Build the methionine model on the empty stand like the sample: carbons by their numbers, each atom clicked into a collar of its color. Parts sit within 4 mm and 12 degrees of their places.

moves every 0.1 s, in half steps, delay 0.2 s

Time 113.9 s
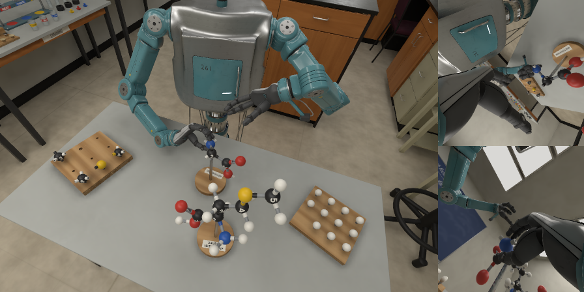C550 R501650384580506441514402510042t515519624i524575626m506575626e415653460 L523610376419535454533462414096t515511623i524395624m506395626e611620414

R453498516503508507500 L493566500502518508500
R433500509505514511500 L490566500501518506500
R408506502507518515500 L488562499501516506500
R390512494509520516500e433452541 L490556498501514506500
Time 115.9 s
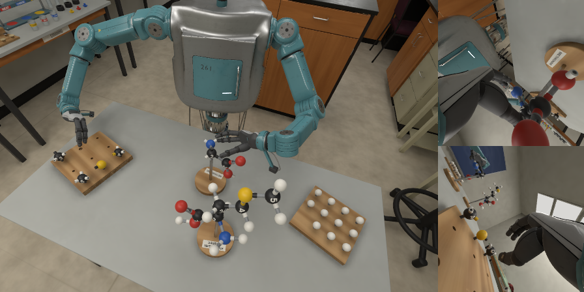C550 R376665393518554418558426465042t515519624i524576626m506576626e377610486 L513644375405524483508467406096t515511623i524395625m506395626e598636417

R440532485507516515500
R471534472505512511500
R490524476
hold
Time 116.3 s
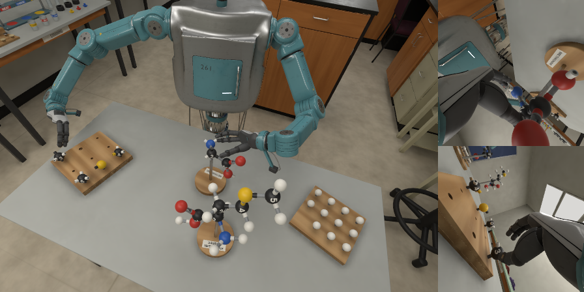C550 R358670393502560420561435454042t515518624i524576626m506576626e378614483 L513644375405524483508467406096t515511623i524395624m506395626e598636417

hold
hold
hold
hold
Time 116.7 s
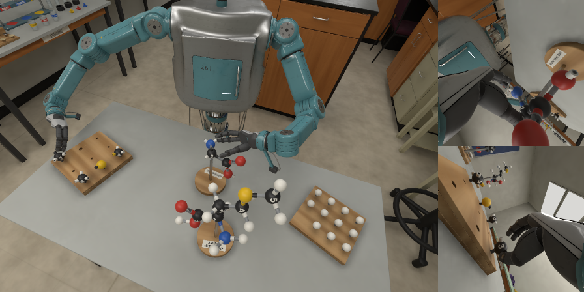C550 R357672390500560420561437452042t515518624i524576626m506576626e380618480 L513644375405524483508467406096t515511623i524395624m506395626e598636417

R501508488 L486506500497500501500
R502514480 L472510498496502502500
R500520476 L468510497496502502500
R500518478 L472506495
R500510486 L482504497
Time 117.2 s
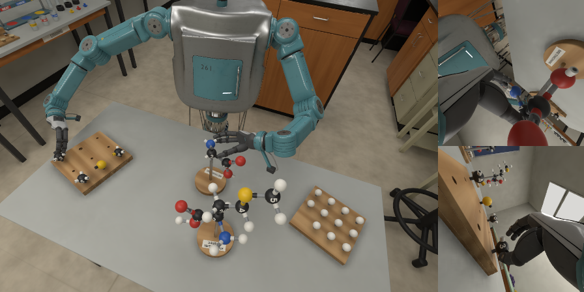C550 R358674388500560420561437453042t515518624i524576626m506576626e381620478 L510645375404524483508465407096t515511623i524395624m506395626e596636417

hold
hold
hold
hold
